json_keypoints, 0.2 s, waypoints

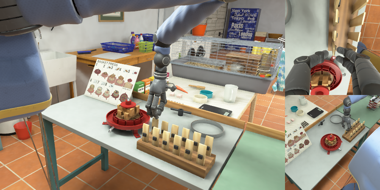R 648 -162 959, -5 -2 -100, -95 -29 6, 22, tips 0 -23 177, 15 22 178, -15 22 178. Base. Camera -22 -906 1415, 58 74 -34, 80 -60 4
{"arm": {"points": [654.8, -160.0, 1078.9, 668.4, -155.9, 957.9, 628.0, -168.4, 960.3], "thumb": [0.0, -23.1, 176.7], "index": [15.2, 22.0, 178.2], "middle": [-15.2, 21.5, 177.9]}, "base": [0.0, 0.0, 0.000]}

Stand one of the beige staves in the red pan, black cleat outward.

{"arm": {"points": [650.8, -161.6, 1071.5, 664.6, -157.5, 950.5, 623.9, -170.1, 953.0], "thumb": [0.0, -23.5, 176.5], "index": [15.2, 21.7, 177.9], "middle": [-15.2, 21.9, 177.6]}, "base": [0.0, -0.1, 0.000]}
